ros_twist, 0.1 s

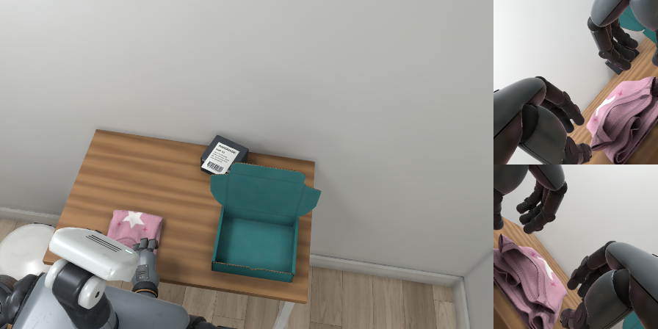R 364 74 65, 64 8 -76, 68 40 61, 26, tips 17 25 123, 25 67 125, 6 68 124, -14 68 121. L 348 209 67, 63 8 -77, -77 21 -61, 25, tips 17 -26 124, 25 -67 125, 6 -68 125, -14 -68 121. Base. Camera -161 -246 1323, 59 8 -81, 24 -97 8

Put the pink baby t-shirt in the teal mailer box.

right_twist: {linear: {x: 0.008, y: 0.003, z: 0.018}, angular: {x: 0.00, y: 0.10, z: -0.04}}
right_gripper: {position: 0.027}
right_thumb: {thumb_x: 0.000, thumb_y: -0.016, thumb_z: 0.000}
right_index: {index_x: 0.000, index_y: 0.020, index_z: 0.000}
right_middle: {middle_x: 0.000, middle_y: 0.020, middle_z: 0.000}
right_ring: {ring_x: 0.006, ring_y: 0.015, ring_z: -0.007}
left_twist: {linear: {x: 0.012, y: 0.005, z: 0.013}, angular: {x: -0.04, y: 0.08, z: -0.05}}
left_gripper: {position: 0.025}
left_thumb: {thumb_x: 0.000, thumb_y: 0.000, thumb_z: 0.000}
left_index: {index_x: 0.000, index_y: 0.000, index_z: 0.000}
left_middle: {middle_x: 0.000, middle_y: 0.000, middle_z: 0.000}
left_ring: {ring_x: 0.000, ring_y: 0.000, ring_z: 0.000}
cmd_vel: {linear: {x: 0.000, y: 0.000}, angular: {z: 0.00}}
